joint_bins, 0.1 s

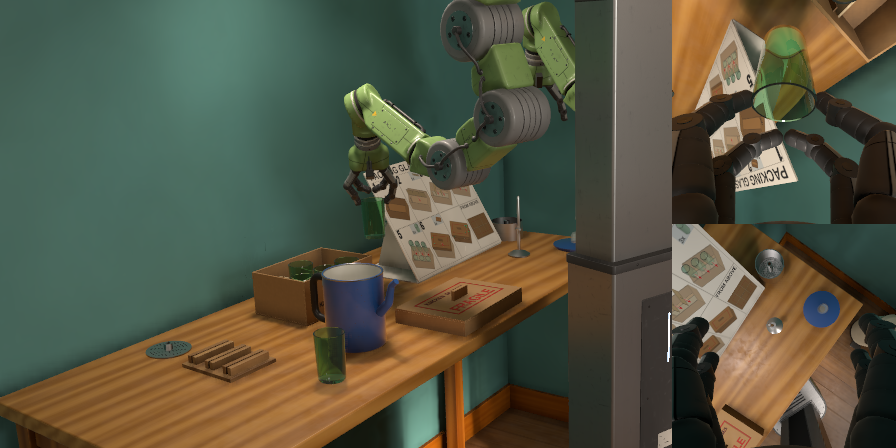R joints 7 -29 90 75 108 149 -131, 491 -292 375, 35 -23 -91, -55 -84 -1, 126, tips 18 -74 147, 18 74 147, -18 74 147, -18 -74 147. L joints 5 -24 68 72 54 -113 -87, 543 166 231, 39 -26 -88, 55 84 -1, 50, tips 19 33 146, 18 -33 147, -18 -8 141, -18 8 141. Torso joints 821. Base. Camera -1169 1215 640, 85 -47 -23, -50 -87 -7

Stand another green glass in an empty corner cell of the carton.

128 128 128 128 128 128 128 255 128 128 128 128 128 128 128 128 128 128 128 128 138 140 125 117 130 127 125 72 128 128 128 128 128 128 128 128 128 128 128 128 128 128 128 128
